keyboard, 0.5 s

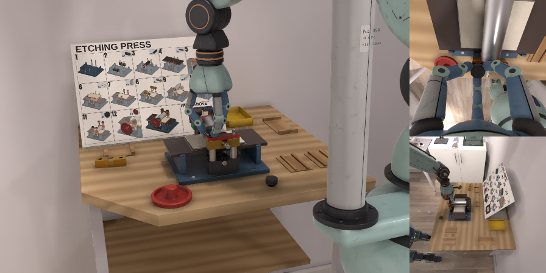R 8 357 965, 1 100 0, 98 -1 -20, 23, tips 0 -19 146, 17 10 146, -17 9 146. Base. Camera 482, -1 36 93, 100 2 0

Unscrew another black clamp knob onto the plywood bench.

> k1 q64 x15 thumb 0 2 -2 index -4 -3 -2 middle 4 -2 -2
